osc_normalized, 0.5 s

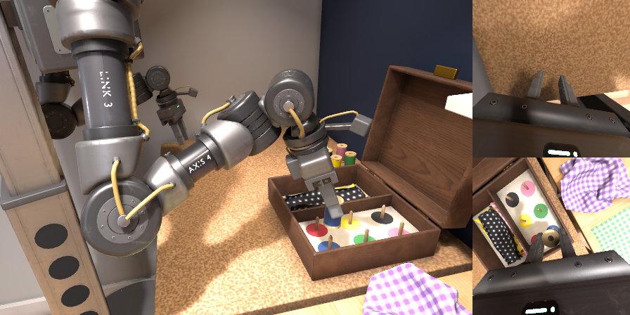R 319 -484 136, 28 -24 -93, -65 -76 0, 29. L 304 127 72, 18 -16 -97, -67 -74 0, 31. Camera -60 -784 461, 47 76 -44, 83 -55 -6

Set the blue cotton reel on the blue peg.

[0.007, 0.028, -0.071, -0.030, -0.042, -0.001, 0.99, 0.000, 0.000, 0.000, 0.000, 0.000, 0.000, 0.44]
